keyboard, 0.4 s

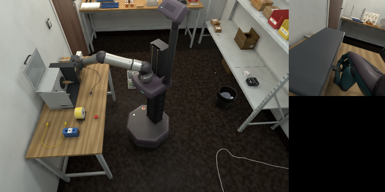R -670 1257 1405, -43 90 2, -3 -4 100, 3, tips 14 34 105, 19 59 108, 7 45 63, -10 42 56, -22 42 51. Base. Camera 2115, 0 77 63, 100 0 0

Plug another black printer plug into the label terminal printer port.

> d6 f2 w4 x3
